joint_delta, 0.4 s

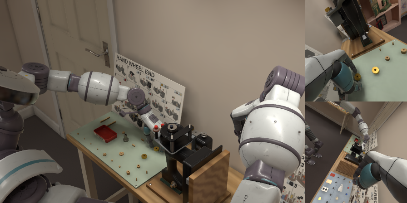R joints 126 66 -77 90 117 -94 -53, 675 -411 1179, -2 -16 -99, 11 98 -17, 0, tips 21 49 152, 25 66 155, 9 55 85. L joints 104 43 -95 85 113 -46 -53, 767 122 790, 0 -4 -100, -17 98 -4, 21, tips 22 -29 153, 23 -87 155, 8 -54 93. Torso joints 424. Base. Camera -111 -908 1948, 53 63 -56, 75 -67 -4

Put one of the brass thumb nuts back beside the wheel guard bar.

Rt500502499i501498499m500500500 L500500500500500500500490t500493500i501507500m500499500 B500500500
